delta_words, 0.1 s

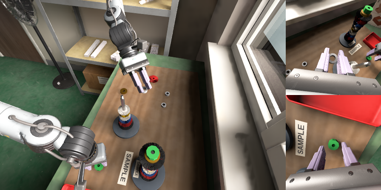R -156 560 133, 0 100 0, -97 0 -24, 45. L 15 384 353, 42 65 -64, -84 0 -55, 24. Base. Camera 615, 2 77 64, 100 -2 0

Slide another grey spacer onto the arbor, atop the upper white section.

R right 0 L left 40 up 25 near 22 cw 1 close 9 B500500500
